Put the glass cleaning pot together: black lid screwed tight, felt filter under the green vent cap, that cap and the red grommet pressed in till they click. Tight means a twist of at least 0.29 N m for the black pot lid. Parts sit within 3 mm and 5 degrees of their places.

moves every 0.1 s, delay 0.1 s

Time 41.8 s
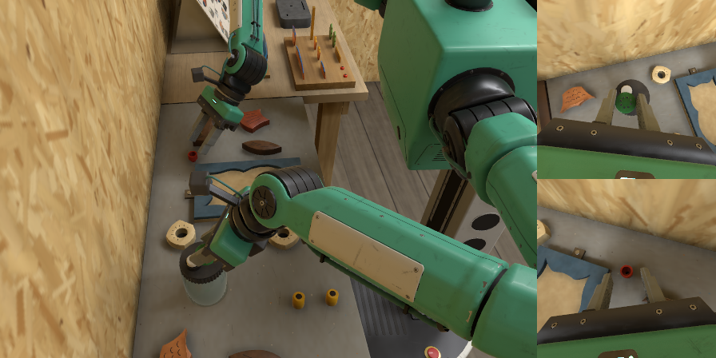C546 R457675443447577464444500583044e490594547 L471650353442579520532500595031e571586281

L498500502
L494502503
L490505505
L487508507
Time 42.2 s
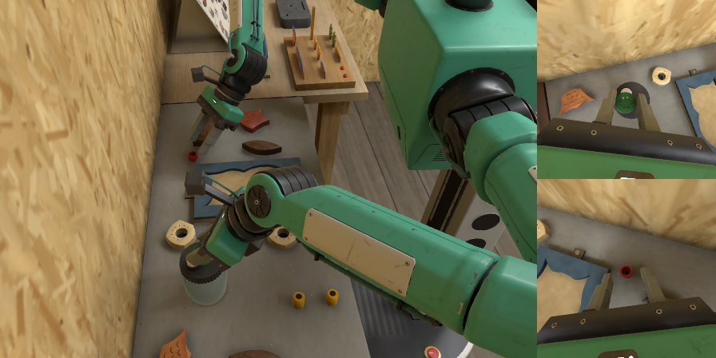C546 R457675443447577464444500583044e490594547 L469651354442579520532500595031e567582283

L489509507
L495509504
L499509501
L501508501
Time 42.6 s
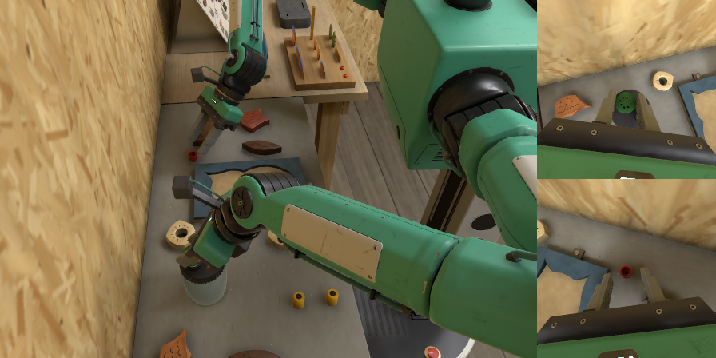C546 R457676443447577464444500583044e490594547 L465656355442579520532500595031e561579285

L501508501
L501508501
L501507501
L501508501500500500500
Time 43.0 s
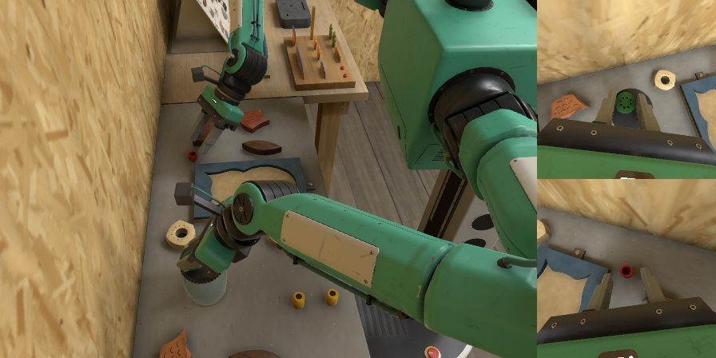C546 R457675443447577464444500583044e490594547 L465658355441579520532500595032e560580285

L501508501
hold
hold
hold
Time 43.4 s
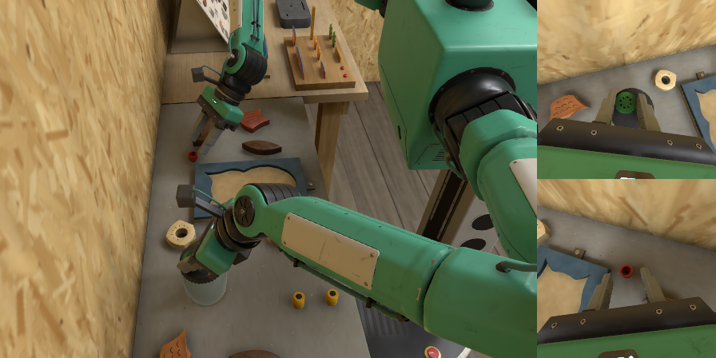C546 R457676443447577464444500583044e490594547 L465659355441578520533500595032e560581284

L501503501
L501502501
L501500501
L501499501500500499515
R498502499 L501499501500500499511
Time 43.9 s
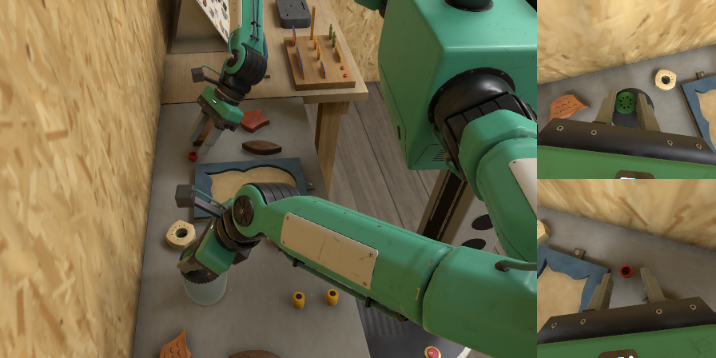C546 R457676443447577464444500583044e490594547 L465659355442579520533500595032e560580285

R495505497
R493508495
R492510494 L502498500
R494509496 L504493499
